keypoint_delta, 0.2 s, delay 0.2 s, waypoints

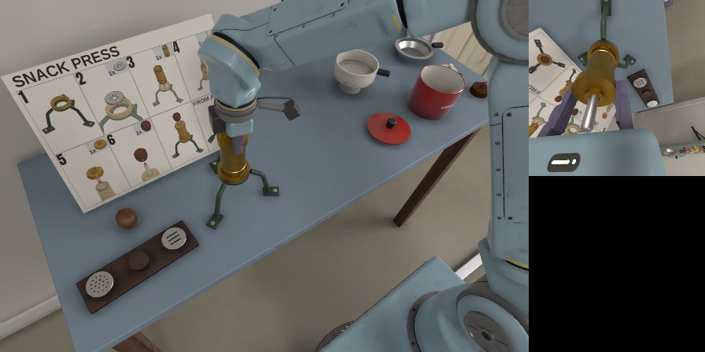R -26 480 412, 0 100 0, 32 0 -95, 59. Camera 678, 4 81 59, 100 -5 0

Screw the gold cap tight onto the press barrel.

R476499503562500487439500515
